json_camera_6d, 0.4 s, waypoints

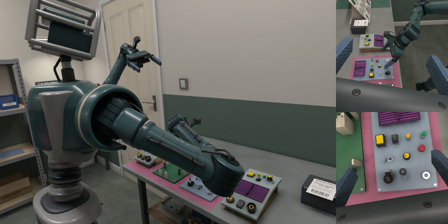R 123 181 907, 44 65 62, 76 10 -64, 110. L -90 -216 993, 61 53 -59, -80 37 -48, 110. Base. Camera 547, -7 -97 -22
{"right": {"position": [0.123, 0.181, 0.907], "rotation": [0.479, -0.753, 0.451, 0.759, 0.097, -0.644], "gripper": 0.110}, "left": {"position": [-0.090, -0.216, 0.993], "rotation": [0.041, -0.763, -0.645, -0.795, 0.366, -0.483], "gripper": 0.110}, "base": [0.000, 0.000, 0.000]}

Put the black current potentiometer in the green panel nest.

{"right": {"position": [0.115, 0.209, 0.919], "rotation": [0.478, -0.757, 0.445, 0.758, 0.101, -0.644], "gripper": 0.066}, "left": {"position": [-0.090, -0.216, 0.993], "rotation": [0.041, -0.763, -0.645, -0.795, 0.366, -0.484], "gripper": 0.110}, "base": [0.000, 0.000, 0.000]}
